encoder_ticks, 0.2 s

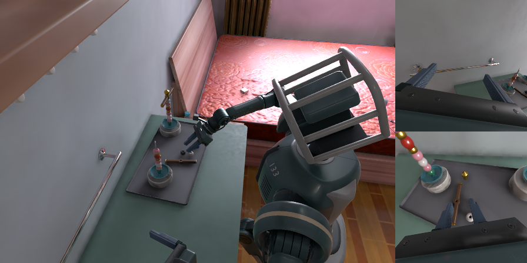R joints 42 68 -59 116 -121 38 14, 500 -224 862, 60 43 -67, 58 -81 0, 37. L joints -1 42 59 142 -104 77 -5, 367 394 1157, 98 -16 -14, -19 -97 -16, 110. Torso joints 352. Base. Camera 151 594 1769, 26 -69 -68, -94 -34 0
2530,2816,1380,3364,671,2478,2207,37,2033,2521,2723,3663,859,2928,1990,110,352,0,0,2048

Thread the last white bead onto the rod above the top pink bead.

2468,2853,1381,3356,633,2386,2229,37,2033,2521,2723,3664,859,2928,1990,110,352,0,0,2048
